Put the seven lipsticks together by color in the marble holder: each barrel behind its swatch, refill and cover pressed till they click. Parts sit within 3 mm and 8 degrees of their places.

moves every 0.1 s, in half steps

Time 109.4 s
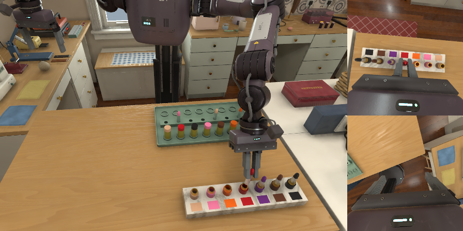C541 R388581429500600500402500518110e379502505 L553626329506588453401500488012e574545431

hold
hold
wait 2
L499498504
L499498506
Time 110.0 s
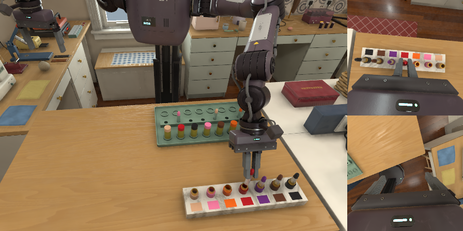C541 R388581429500600500402500518110e379502505 L553626329506588453401500488012e574545431

hold
hold
hold
L500504502
L500512502
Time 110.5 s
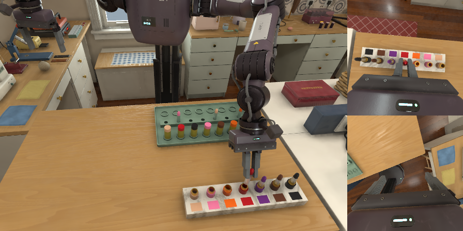C541 R388581429500600500402500518110e379502505 L553626330506588453401500488012e574545431

L500514502
L502514502
L501516504
L501516504
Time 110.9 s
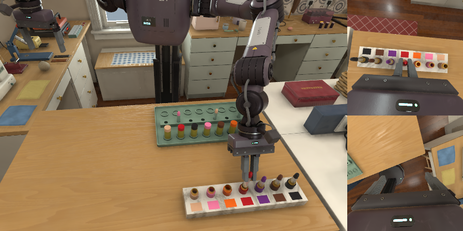C541 R388581429500600500402500518110e379502505 L553630330506588453401500488012e574547430

L500508502
L500500502
hold
hold
